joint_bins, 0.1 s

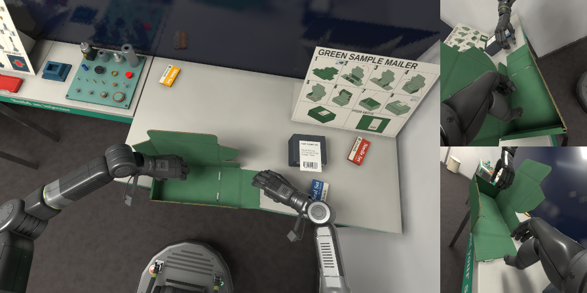R joints 28 49 -31 81 110 -54 -70, 500 -251 856, 19 37 -91, 43 81 41, 43, tips 15 18 124, 21 76 126, 4 76 126, -12 77 122, -28 79 109. L joints 58 32 -62 95 76 -66 -22, 473 54 906, 0 2 -100, -28 96 1, 41, tips 15 -19 125, 21 -75 125, 4 -75 125, -13 -76 122, -27 -78 109. Torso joints 325. Base. Camera 328 -133 1715, 33 6 -94, 18 -98 0

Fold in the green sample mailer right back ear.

132 132 121 136 115 137 151 119 128 128 128 128 128 128 128 128 128 128 128 128 128 129 128 122 128 127 124 125 134 122 112 128 129 128 128 127 128 128 127 128 128 128 128 128 128 128 128 128 128 128
